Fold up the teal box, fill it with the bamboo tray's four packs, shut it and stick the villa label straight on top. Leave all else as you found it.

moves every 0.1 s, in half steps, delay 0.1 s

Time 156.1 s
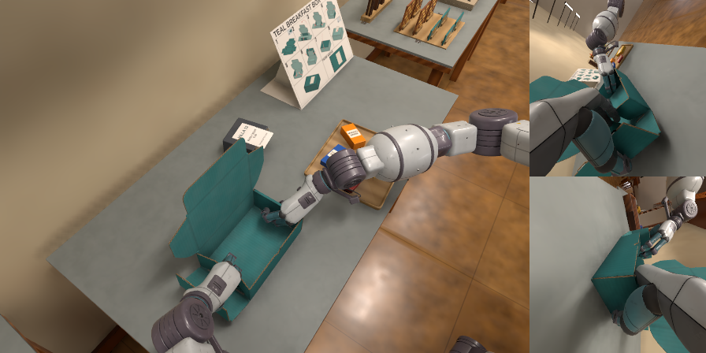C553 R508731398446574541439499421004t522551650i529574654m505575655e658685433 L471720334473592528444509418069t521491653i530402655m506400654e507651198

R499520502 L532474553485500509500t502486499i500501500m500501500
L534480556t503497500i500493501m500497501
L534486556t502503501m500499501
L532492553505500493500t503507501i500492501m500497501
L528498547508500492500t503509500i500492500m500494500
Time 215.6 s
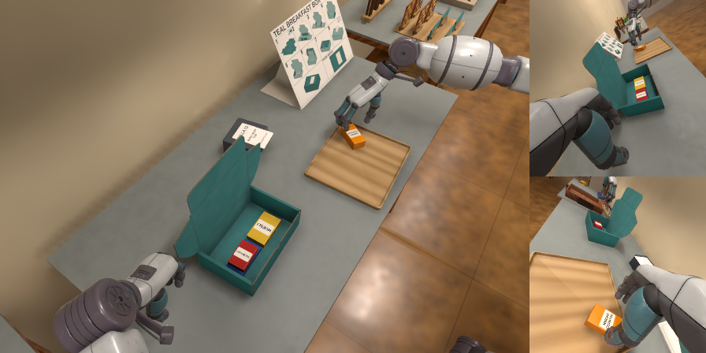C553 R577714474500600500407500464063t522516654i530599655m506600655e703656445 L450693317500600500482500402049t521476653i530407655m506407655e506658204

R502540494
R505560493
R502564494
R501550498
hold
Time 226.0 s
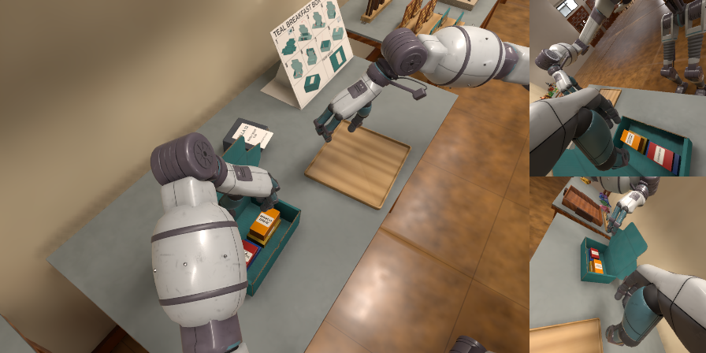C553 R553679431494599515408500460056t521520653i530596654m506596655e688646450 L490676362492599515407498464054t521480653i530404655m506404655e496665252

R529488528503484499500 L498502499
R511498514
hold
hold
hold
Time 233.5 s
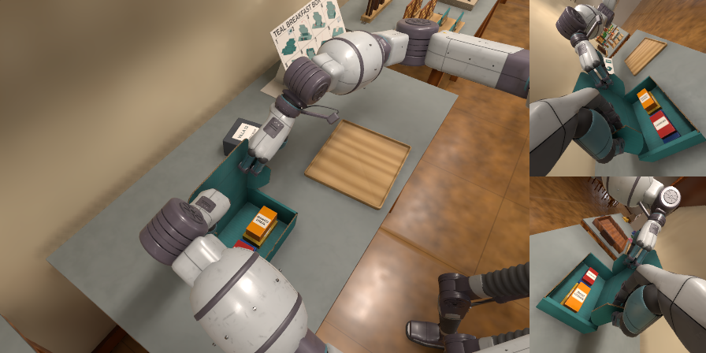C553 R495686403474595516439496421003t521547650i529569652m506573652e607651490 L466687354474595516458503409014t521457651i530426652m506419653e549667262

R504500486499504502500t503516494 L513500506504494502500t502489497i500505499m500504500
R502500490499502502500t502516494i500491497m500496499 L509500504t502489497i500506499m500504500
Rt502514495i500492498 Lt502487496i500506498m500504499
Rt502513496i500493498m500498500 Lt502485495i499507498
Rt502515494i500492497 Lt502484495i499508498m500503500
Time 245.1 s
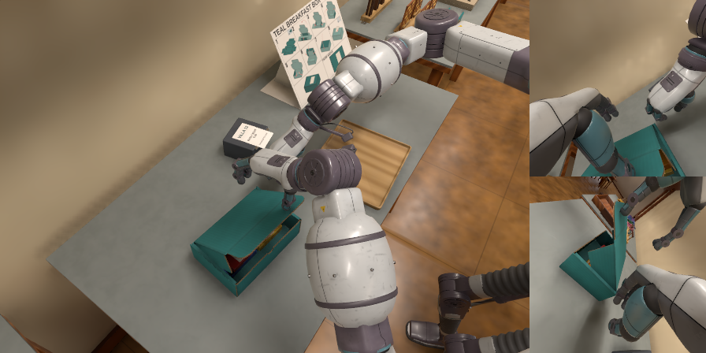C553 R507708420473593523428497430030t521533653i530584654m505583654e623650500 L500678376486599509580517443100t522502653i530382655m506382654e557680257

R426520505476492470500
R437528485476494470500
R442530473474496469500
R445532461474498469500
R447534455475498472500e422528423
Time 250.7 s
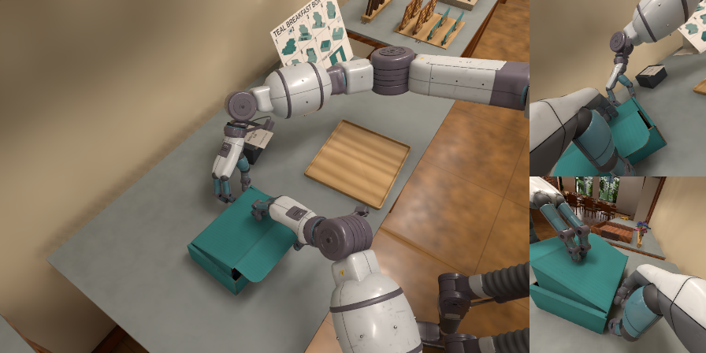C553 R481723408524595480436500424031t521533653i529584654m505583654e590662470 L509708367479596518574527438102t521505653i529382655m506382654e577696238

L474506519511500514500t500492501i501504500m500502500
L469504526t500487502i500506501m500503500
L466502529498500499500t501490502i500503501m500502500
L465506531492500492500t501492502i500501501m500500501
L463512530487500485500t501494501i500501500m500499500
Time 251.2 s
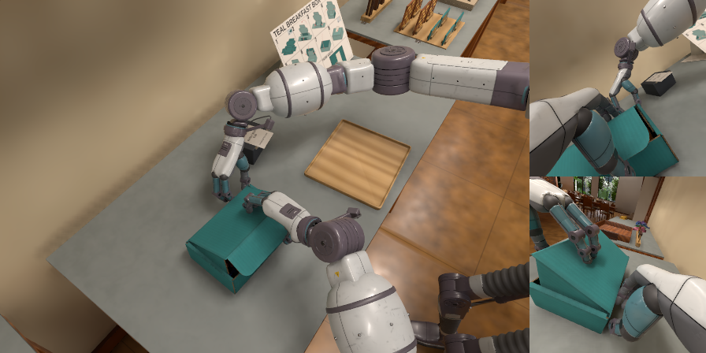C553 R481722409523595480435500424031t521533653i528584654m505583654e590662470 L503708373472593523571536440102t521506652i530383655m506383654e578700241

Ri503499501 L463514530486500483500i500502500
L476512520489498486500t501490502i500505501m500503500
L490510509
Ri502499500 Lt501495502i500504501m500503501
Lt501497501m500502501
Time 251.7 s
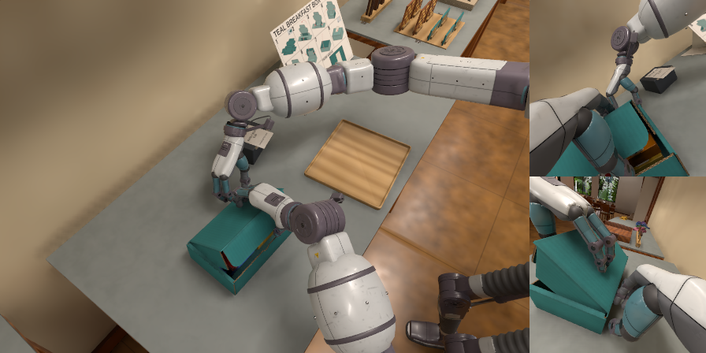C553 R481722408523595480435500424030t521533653i530584655m505583654e590662470 L497709377479596518574527438101t521504653i530381655m506381654e571697250

Lt501496501m500503501
Lt502492501i500507501
L497512503493500491500t502488501i499509501m500505500
L494516504486500483500t502487501i499510501m500505500e471476522
Ri501500499 L494520504479498473500t501491501i500508501e456466535
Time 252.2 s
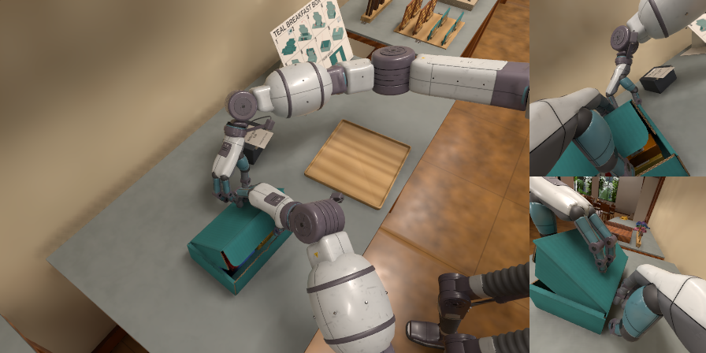C553 R481722408523595480435500424030t521533653i530583655m505583654e590662470 L497708377480597517574526437097t521501653i529382654m506382654e570696250

L497522503472498468500t500497501i500505501m500502501
L501524503470498463500t500498501i500504501m500501501
L501522503467500460500t500498500i501504501
Ri500499500 L504498502473500467500m500502501
L511474496
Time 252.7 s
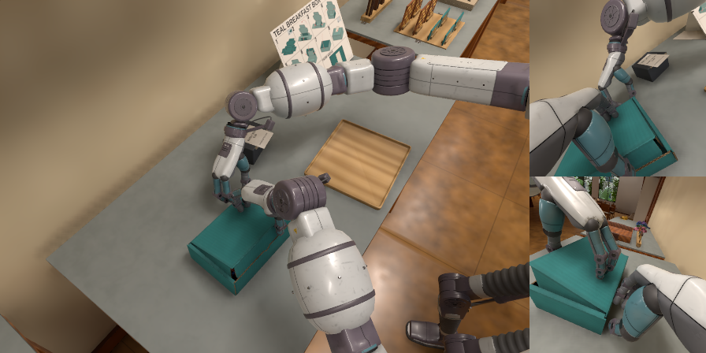C553 R481722408523595480435500424030t521533653i531583654m505583654e590662470 L498709377502600498577497436100t522504653i529385655m506382653e561688259

L525468483i500501500
L541466466t500499500i500499500m500501500
L555474454t499502500i500497500m500499500
Ri499501500 L558482451
L538490468
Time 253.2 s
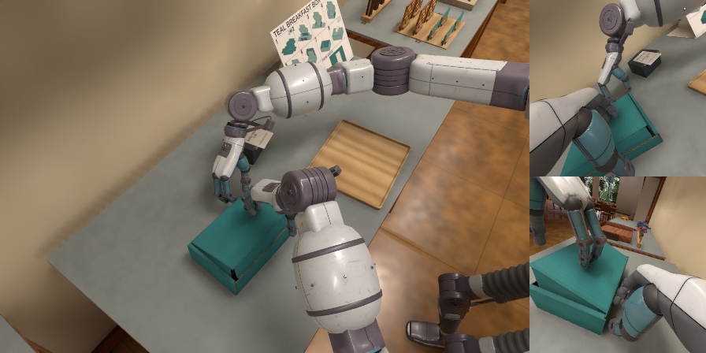C553 R481722408524595480436500424030t521533653i530583654m505583654e590662470 L507702370507600494577490436098t521501653i530382655m506382655e559685257

Ri499501501 L515496487t500501500
Ri500501501
hold
R500500500 L503506497500500500500
L516520487
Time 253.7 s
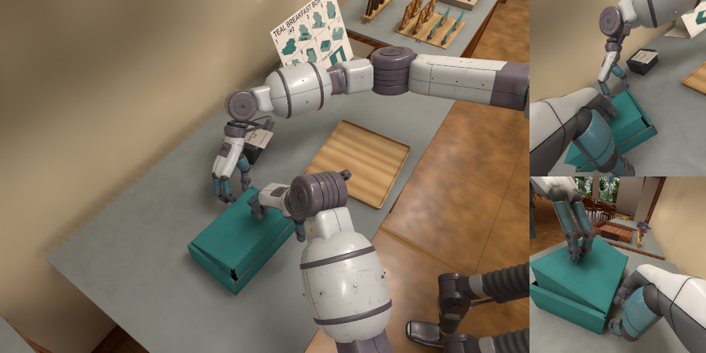C553 R481722408524595480436500423031t521533653i530584655m505583654e590662470 L510701367508599493576490436100t521502653i530382655m506382655e561685253

Ri500499499 L524534480
L518544484
L508544492
L503538499499500497500m500502500
L500526500m500502500
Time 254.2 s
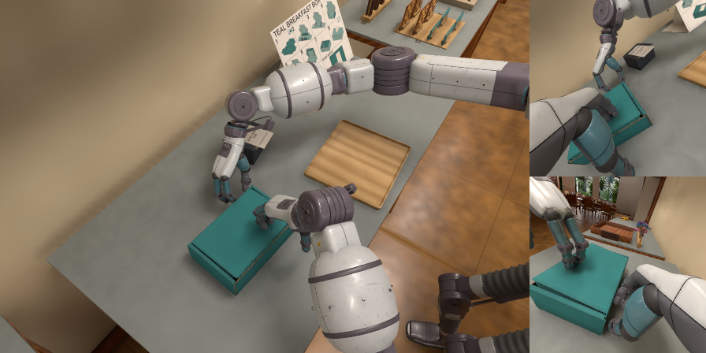C553 R482722408524595480436500423030t521533653i530583654m505583654e590662470 L514710364507600494576490436100t521502653i530382655m506381654e565689248

L500514500
hold
Lm501502501
hold
Li500499500
R490494509 L500498500500500500500t500497500i500503500m500503500
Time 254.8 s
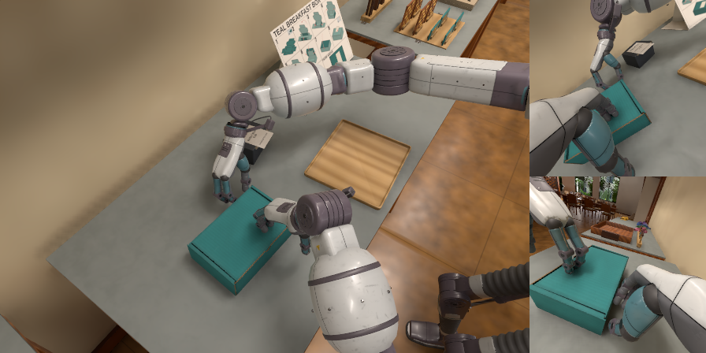C553 R482722408524595480436500423030t521533653i530583654m505583654e590662470 L514712364508599494576490436100t521502653i530382655m506381655e566690248

R476484520 L500492500501500503500t500496501i500502500m500501500
R473454523 L499486497503500503500t500486501i500508501m500504500
R482420516t501498500i500501500m500501500 L497484497503500503500t501477501i500514501m500508500
R485406529504498506500i500502500m500502500e495450515 L499484497503500503500t500504499i500499499m500501500
R486414553508496512500 L501484498503500503500t500509499i500497499m500502500
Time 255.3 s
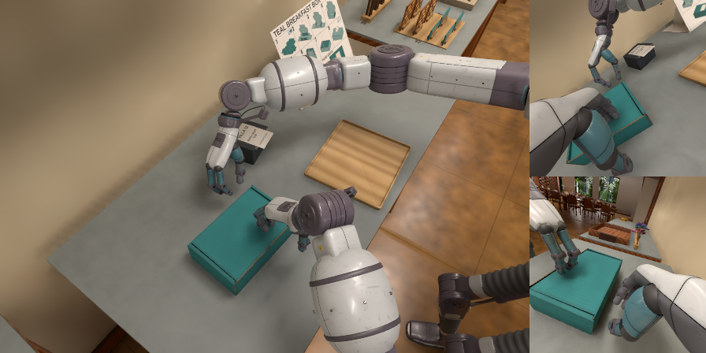C553 R477714411524595480436500423031t521532653i530584654m505584654e587658469 L513710364506600495577492436079t522488655i530391656m506387655e567690247

R484446576511494516500t500496500i500504500m500504500 L501484498505500504500t500507499i500499499m500504500
R481476588512492518500t500499500i500501500m500501500 L499486497505500504500t500499499m500505500
R480498592513492521500t500496500i500504500m500504500 L499486497503500503500t500494500i500504500m500505500
R480502592513492521500t500499500i500501500m500501500e517490521 L498486499503500503500t500497500i500505500m500505500
R482500592513492521500t500496500i500504500m500504500e517488521 L498484499503500503500t500496500i500505500m500505500
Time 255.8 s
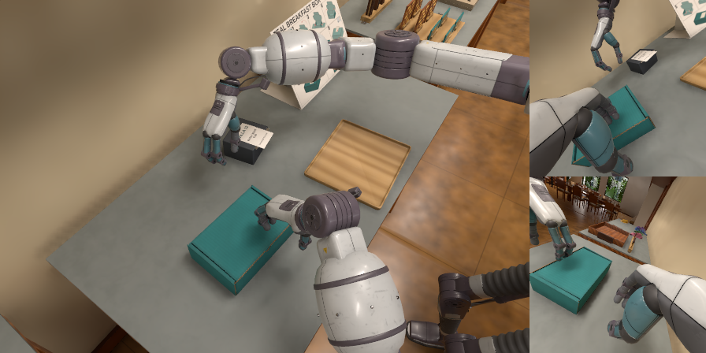C553 R473702430511599489440498420038t521529653i530587654m505587654e590651474 L513706363502600498577497436080t522493653i530391655m506392655e567689245

R483500595515494522500t500499500i500501500m500501500e515486522 L499484497504502506500t500497500i500505500m500505500
R482502592515494522500t500496500i500504500m500504500 L497484497i500505500m500505500
R481502594515492522500t500499500i500501500m501501500 L498488495503502503500t500496500i500505500m500505500
R482504592515492522500t500496500i500504500m501504500 L493488495503502503500t500493500i500505500m500505500
R482508592515492522500t500499500i500501500m500501500 L492488494503504503500t500496500i500505500m500504500
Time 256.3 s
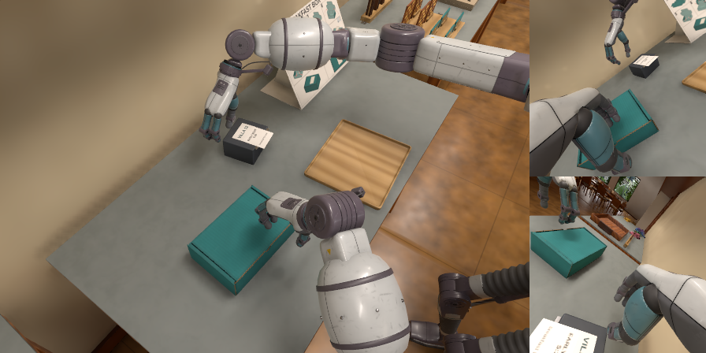C553 R468702454493600501446497416046t521525653i530592654m506592654e593649479 L513702363499600501576502435067t522488654i530399655m506400655e567688244

R485524581512494518500t500496500i500504500m500504500 L488484493503508503500t500496500i500505500m500504500
R489548565509496515500t500493500i500506500m500506500 L482484490503510503500t500496500i500505500m500504500
R495570537507498509500t500492500i500507500m500507500e505526498 L469488486503518503500i500504500m500504500
R498576514m500504500e504528495 L454490480502526501500t500496500i500503500
R507566499e507526499 L441492474500534500500t499495500i500502500m499502500
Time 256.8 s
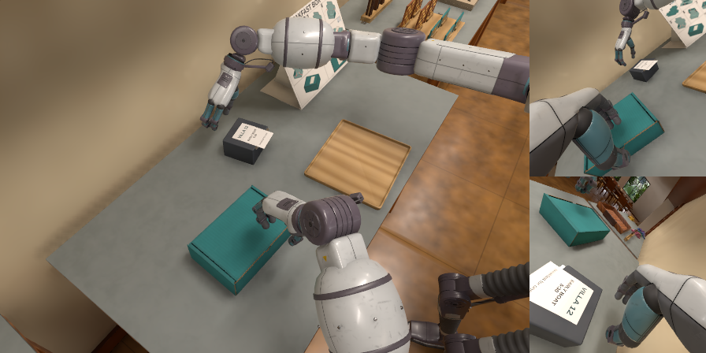C553 R464710473478597509451497413061t521518653i530599654m506599654e595653479 L508699361496600503570506429053t522481654i530407655m506407655e568686241

R514550493 L436494472500538500500t499495500i500502500m499502500
R523528493500502500500 L433494473500540500500t500498500
R529512493500506500500 L434496471498540499500t501493499i500506499m500504499
R535502495500510500500 L433494473498540499500t500498500i500502500m500502500
R535500495499512502500 L433494473497540501500t500496500i500502500m500502500
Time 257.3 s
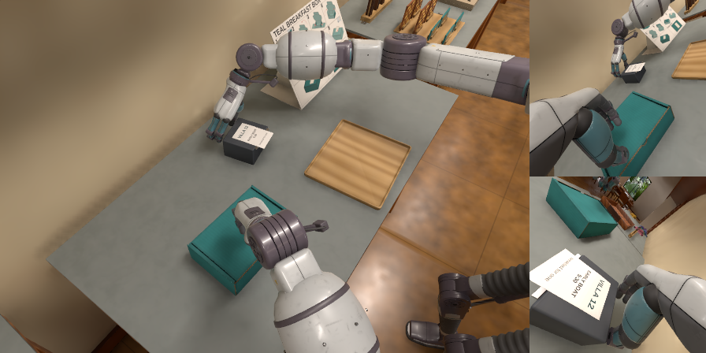C553 R468721472478597510449498414064t520516653i530601654m506600654e600658482 L493697354497600504544505410043t521475653i530411654m505411655e564679240

R537500494498512499500t506499501 L434494471497538501500t500501500i500499500
R543500492498512499500t509498501i501499501 L437492470497538501500t500498500i500501500
R545502491498512499500t512496501i502498501 L438492473497540501500t500494499i500504500m500502500
R544502493499514502500t512497501e549494539 L436492472496540500500t500498500i500501500
R543502492499512502500t513497501i503497500 L433494473496540500500t500498500i500501500
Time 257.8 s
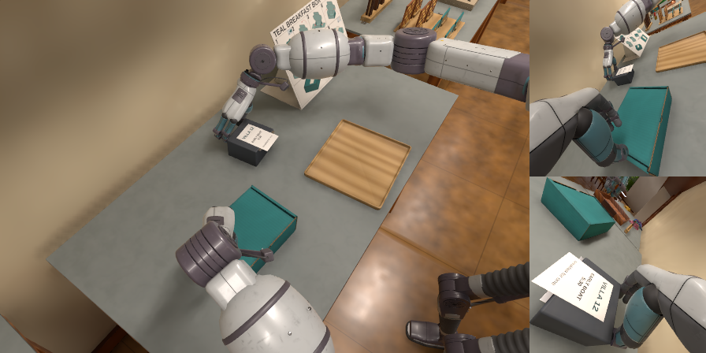C553 R475721471480597513441498420064t515517653i528602655m506600654e610658490 L476696347499600503510503401036t522470653i530414654m505413655e556672249

R543504492499512502500t513497501i503497500 L434494471496540500500t500501500
R534504491i503497500 L436492472496540500500t500499500i500501500m500501500
R523504493497504501500t512497500i503497500 L436490472496540500500t500501500i500499500
Rt513497500 L439492474497536503500t500499500i501500500
Ri503496500 L447492477497532503500t500494499i500504499m500502499
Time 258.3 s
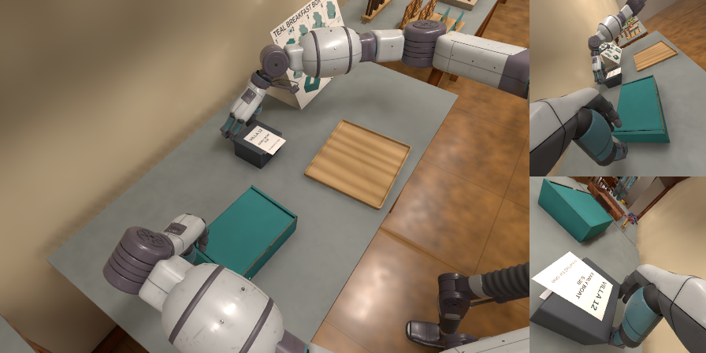C553 R481720471481597514434498425064t519517653i529602655m506600654e617656495 L459695340501600502475502403033t522469653i530415654m505415655e545659268

Rt513496500 L460494482495526502500t501488498i500508499m500504499
L478494490t500501500i500499500m500501500
Lt499505501i500498501
Lt499506501i500497501
hold
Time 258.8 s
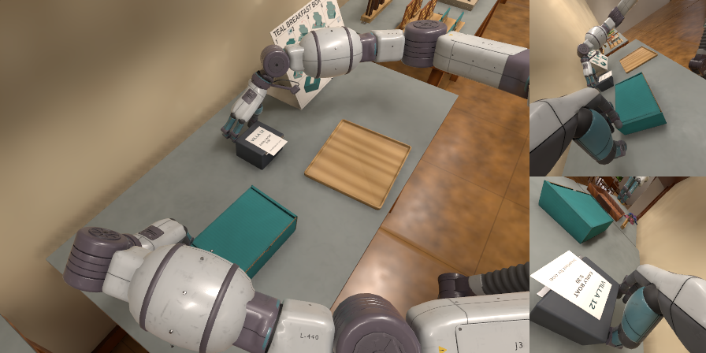C553 R481720471481597514434498425065t523515653i531600655m506600654e617656495 L450694337501600501458501409025t522464652i530418654m506417654e540646284

Rt508498500
Rt506499500
L502496501
Rt503499500
Rt502499501i501499499
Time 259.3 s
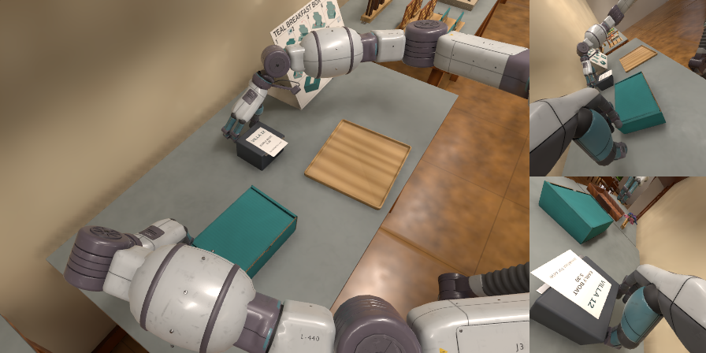C553 R482720471481597514434498425065t526514653i531599655m506600654e618656496 L450694337500600500458500409030t521468653i530416655m505417654e540646284

Rt501500501i500499499 L502498501
Rt500500501
Rt499501500i500500501
Rt498501500
R501496503t497501499 L505502498
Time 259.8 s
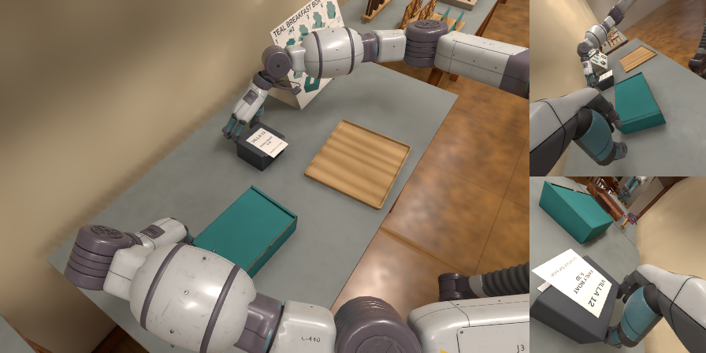C553 R482721470481597514434497425066t525514654i530600654m506600654e618656496 L450694337500600500458500409030t521468653i530416655m505417654e540646284

R495476507t497505499i500496500m500498500 L519502495500496500500
R491450507t498501500i499500500m500501500 L537500490500492500500e517544425
R495418502502498501500m500501500 L552498486502488501500e524552404
R507406494504494500500t499500500i500501500m500499500 L560498482503488499500
R522418485512484498500m500499500 L559500484503488499500
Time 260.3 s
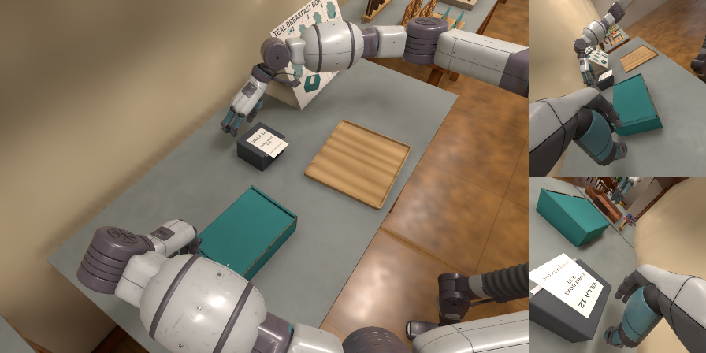C553 R481712471480597514434497425063t522516654i529599655m506600654e618653496 L456694335499600499463499407030t521468653i530416655m505417654e543654271

R531446479516474498500t499502500i500498500m500498500e506466511 L545500491501490498500
R536474477520470498500t500503500i500498500m500499500 L523500497
R536490477520468498500t500500499i500499500
R537498475520468498500t500501500i500499500
R538498473519468497500t500507499i500494499m500497499 L500502500
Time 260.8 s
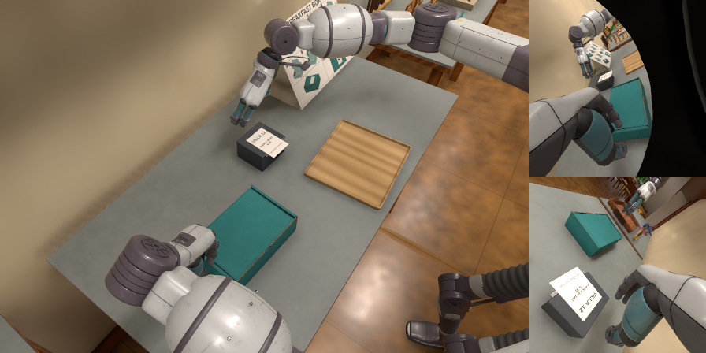C553 R488699467477595522448507415059t521519653i530598655m506599654e620646499 L466693333500600499469499405030t521468653i530416655m505417654e548661259

R540498474520468498500t500501500i500498500m500498500
R540498474520468498500m500499500
R539498476520468498500t500506500i500496500m500498500
R537500475519468497500t500501500i500498500
R537500475519468497500m500499500e505486504
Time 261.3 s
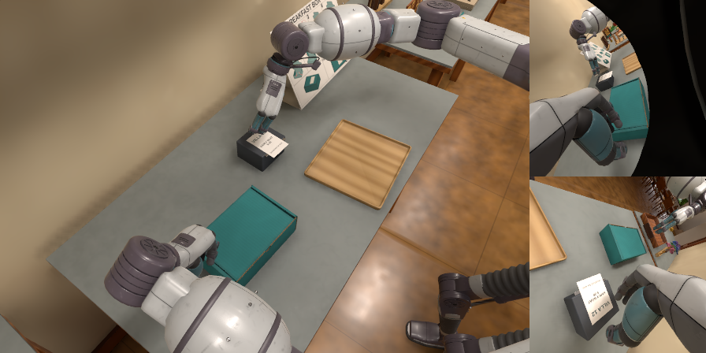C553 R498698460470590532477526406053t521522653i530594655m506596654e622644501 L466694333500600500469500405030t521468653i530416655m505417654e548661259

R540498474520468498500t500507499i500495499m500497500
R539498476520468498500t500501500i500498500m500499500
R542500474520468498500t500502500i500498500m500496500
R539498476520468498500t500502500i500499500m500499500
R539498476520468498500t501510499i500494499m500497500
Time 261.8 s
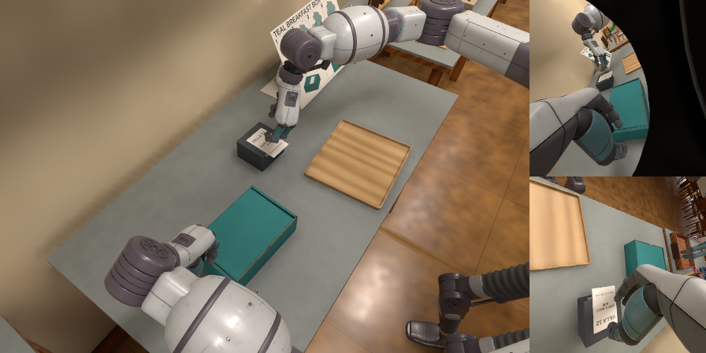C553 R508698454461584538504543410045t521526653i530590654m506593654e624641502 L466694333500600500469500405030t521468653i530416655m505417654e548661259

R539500476521468496500t500499500i500499500m500499500
R539500476521468496500t500500501i500499501m500496501
R539498476520468498500t499496501i500502501m500500501
R538500477520468498500t500506499i500496499m500499499e503486503
R540500478520468498500t500501500i500497500m500498500
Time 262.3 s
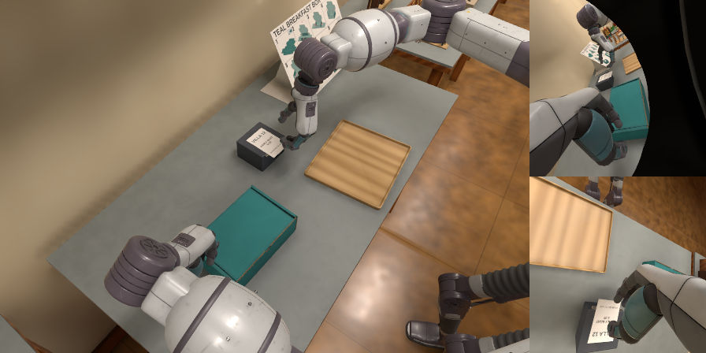C553 R517697448450577540529558424040t521528653i530588655m506589655e625640503 L466694333500600500469500405030t521468653i530416655m505417654e548661259

R538498477520468498500t500503500i500497500m500495500
R539500476519470497500
R533498479516474498500t500502500i500498500m500499500
R520500489512484498500t500498500i501500500m499500500
R508500497t500501500i500499500m500499500
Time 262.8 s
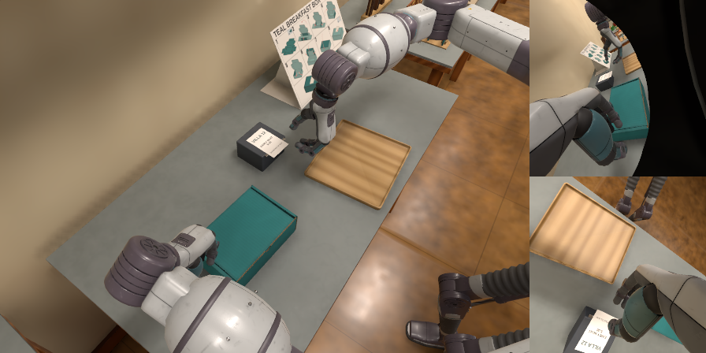C553 R526696442441571538548569445032t522532653i530584655m506585654e626638504 L466694333500600500469500405030t521468653i530416655m505417654e548661259

Rt500507499i500495499m500496499
Rt501514497i500491498m500495499
Rt500499500i500502500m500500501
Ri500505501m500502501
Rt499492502
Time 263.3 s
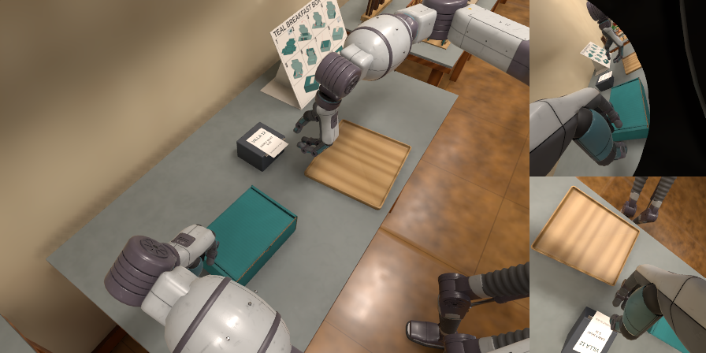C553 R527696441440571538550570448019t522540651i530578653m506582654e626637504 L466694333500600500469500405030t521468653i530416655m505417654e548661259

R500498500 L498502499
hold
hold
hold
R502500501 B500501499
B502505496
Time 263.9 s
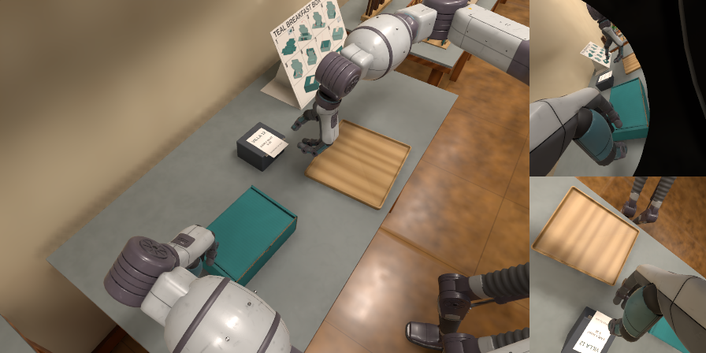C553 R527696441440571538550570448031t521532653i530583655m506584655e626637504 L465694333500600500469500405030t521468653i530416655m505417654e548661259

B505513492
B508521486
B511528482
B513532479
B514534478
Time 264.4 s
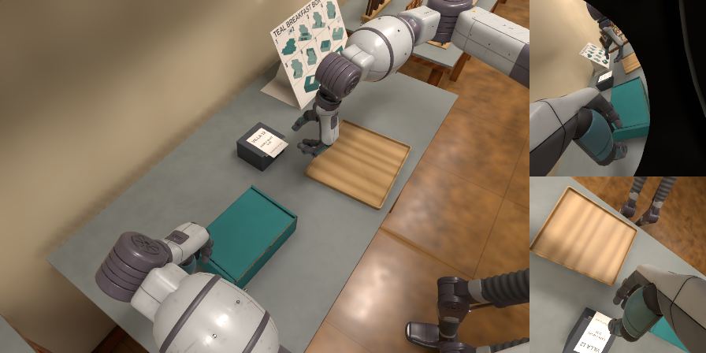C553 R527696440441571540548570447031t521532653i530583655m506584655e627637499 L461694334500600499466500406030t521468653i530416655m505417654e541661257

B513534477
B512531479
B510526482
B508520487
B505512492
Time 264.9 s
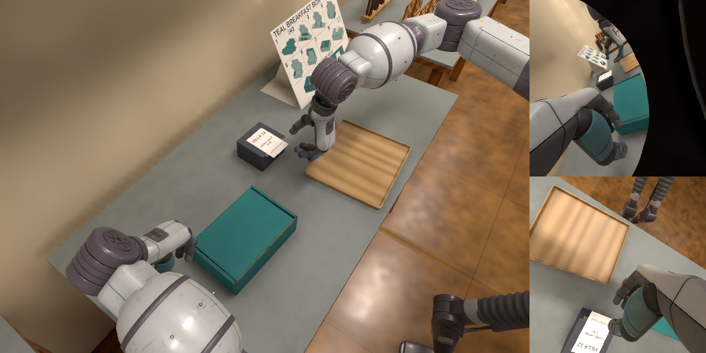C553 R525696437445571544544570443031t521532653i530583655m506584655e630637488 L452694336500600500459500409030t521468653i530416655m505417654e526661253

hold
hold
hold
hold
hold
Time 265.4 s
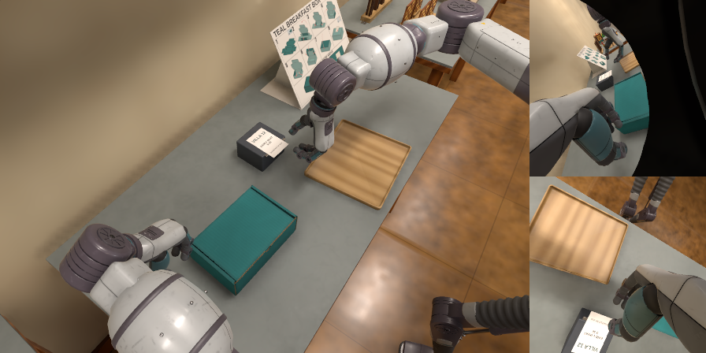C553 R525696437445571545543570443031t521532653i530583655m506584655e630637486 L450694337500600500457500410030t521468653i530416655m505417654e523661253

hold
hold
hold
hold
R498530504508494501500
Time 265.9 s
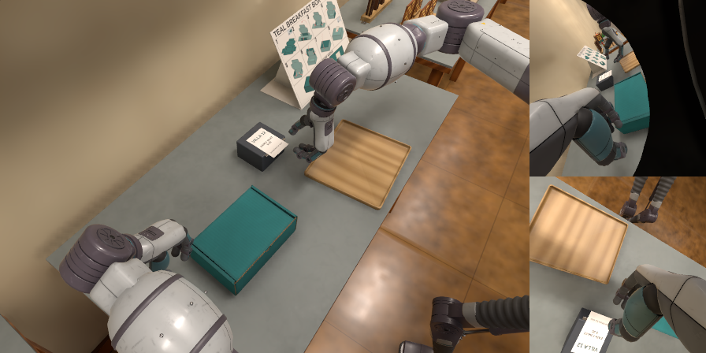C553 R524696436445571545543570443031t521532653i530583655m506584655e630637486 L450694336500600500458500409030t521468653i530416655m505417654e523661253

R496558505519490502500
R496578505523486503500
R496570505523486503500
R498546504514492502500
hold
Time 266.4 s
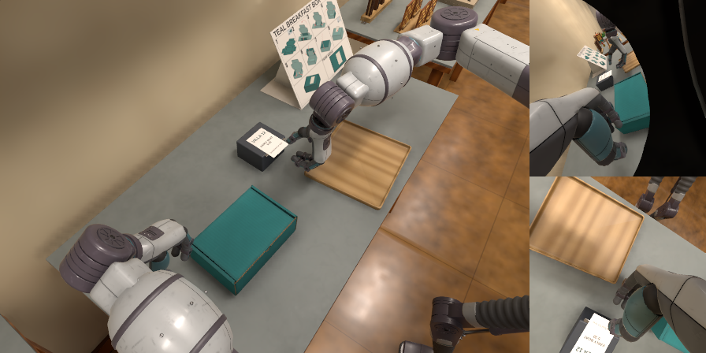C553 R523708438440563549546577456031t521532653i530583655m506584655e628642485 L450694336500600500457500409030t521468653i530416655m505417654e523661253

R500500500502500501500
hold
hold
R488516512
R474530524t500501500m500499500
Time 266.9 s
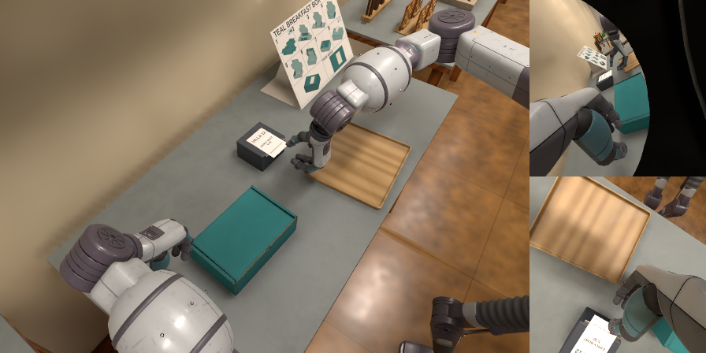C553 R523711438439561551546579459031t521532653i530583655m506584655e627643484 L450694336500600500457500409030t521468653i530416655m505417654e523661253

R468528528i500499500
R467514525t500502500m500498500e490496498
R470504524t500504499i500498499m500499499
R472500525t500501500i500499500m500499500
R480498515
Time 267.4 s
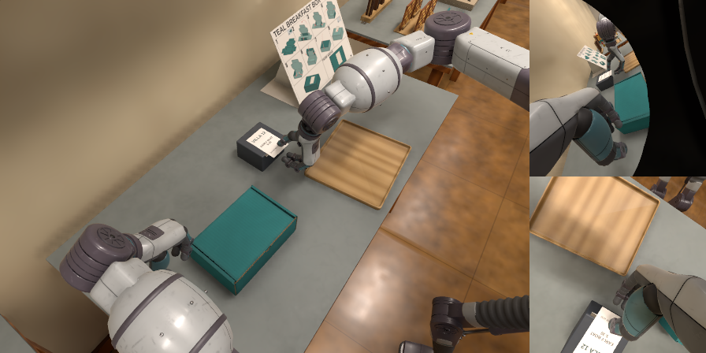C553 R516715444440562551546579459028t521534653i530582654m506582655e625644483 L450694336500600500457500409030t521468653i530416655m505417654e523661253

hold
R500500500
Rt500501500i500499500m500498500
Rt500505500i500495500m500494500
hold
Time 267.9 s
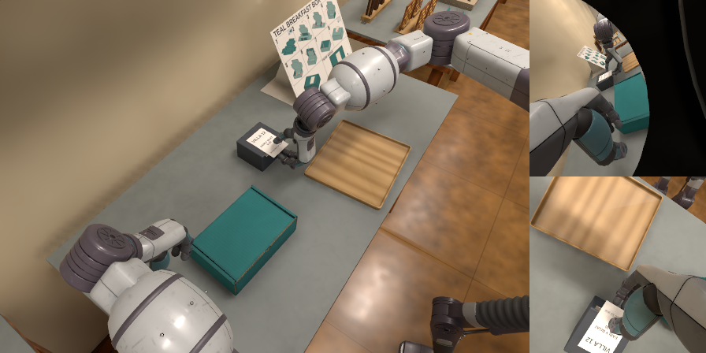C553 R514715447439561550546579459026t521535653i530581655m506581655e624644483 L450694336500600500457500409030t521468653i530416655m505417654e523661253

Rt500505500i500495500m500494500
Rt500504500i500495500m500494500
Rt500504500i500495500m500494500
Rt500504500i500495500m500494500
Rt500505500i500495500m500494500
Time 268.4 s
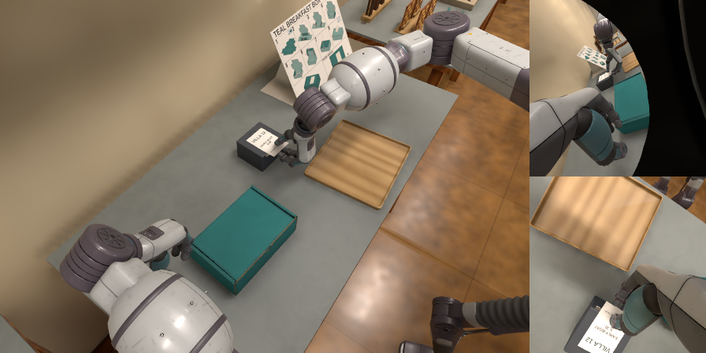C553 R514715447439561551546579459011t521542653i530573655m506572655e624644483 L450694336500600500457500409030t521468653i530416655m505417654e523661253

Rt500505500i500495500m500495500
Rt500505500i500494500
Rt500501500i500498500
Rt500503499i500498499m500497499
Rt501507497i500497498m500496498
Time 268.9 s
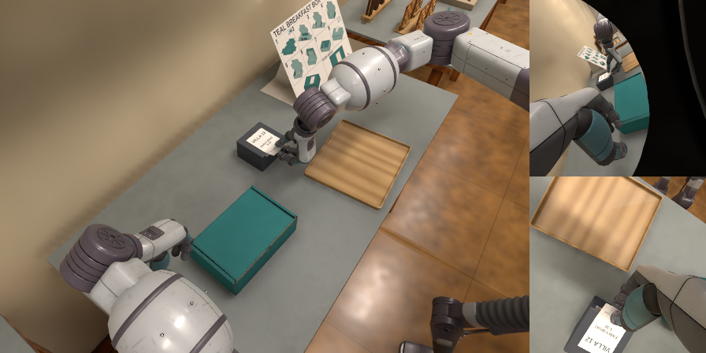C553 R514715446439561551546579459000t521546654i530566655m506566655e624644483 L450694336500600500457500409030t521468653i530416655m505417654e523661253

Rt501509497i500496498
hold
Rt501509497i500496499m500496498
hold
hold
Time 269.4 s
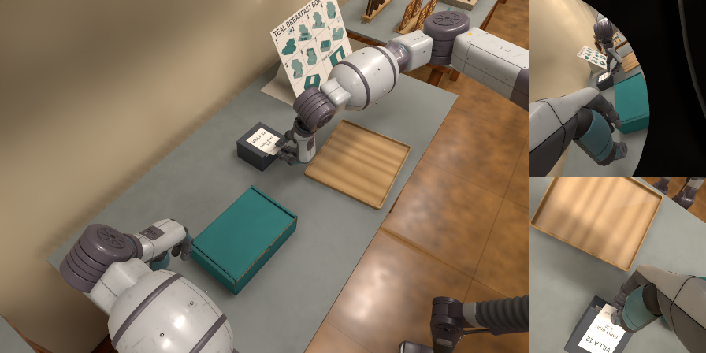C553 R514715447439561551546579460000t521547653i530565654m505565655e624644483 L450694336500600500457500409030t521468653i530416655m505417654e523661253

R497484503
R491468505
R488458508
R490460509
R489460510
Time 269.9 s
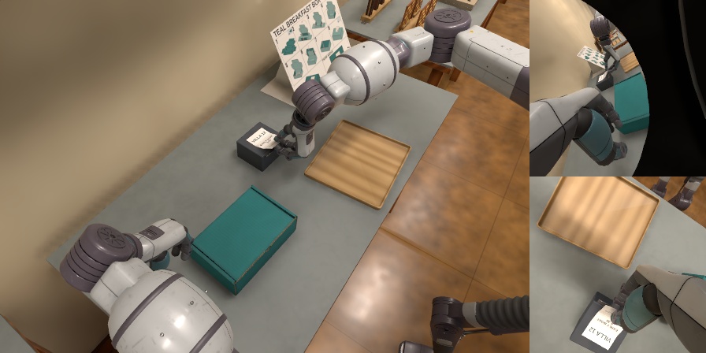C553 R512709448439561550546579459000t522548653i530564654m505564654e624642483 L450694336500600500457500409030t521468653i530416655m505417654e523661253

R487460510
R487460510
R491458507
R497448503
R500440491e492474499
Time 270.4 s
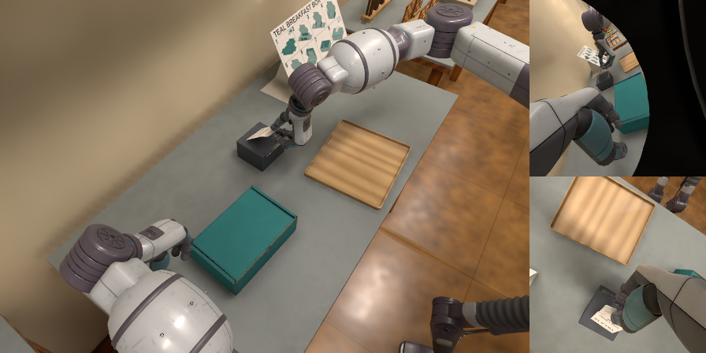C553 R510699450439562550546579459000t522548653i530565654m505564654e623639483 L450694336500600500457500409030t521468653i530416655m505417654e523661253

R492450459e472476490
R479468423
R470488400
R464496393
R463500390e415504450
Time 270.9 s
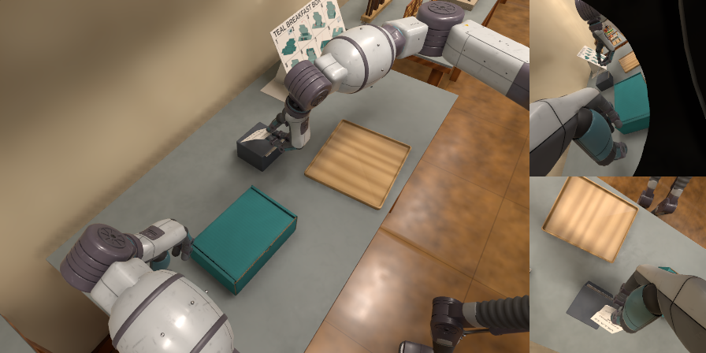C553 R505690434439562550546579459000t522548653i530565654m505564654e614635480 L450694336500600500457500409030t521468653i530416655m505417654e523661253

R465500389e415500445
R465498389e418500443
R465500389e420504439
R465500389
R467500390
